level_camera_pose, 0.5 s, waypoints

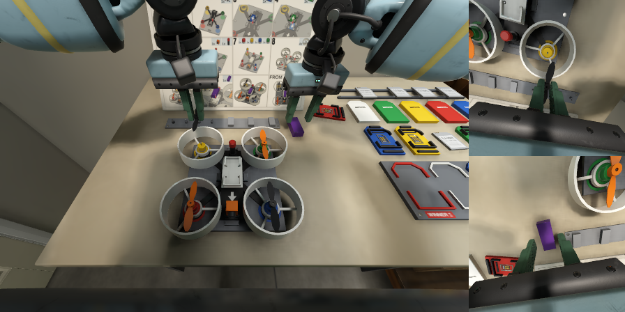R 163 274 341, -1 100 0, -100 -1 -7, 40. L -85 236 303, 0 100 1, -100 0 -1, 11. Base. Head 0 52. Camera 317, 0 79 62, 100 0 0
R541568335499600500400499493040 L479559326500600501400500499011 B500500500 E500500

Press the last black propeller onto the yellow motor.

L481563313500600500400500500000
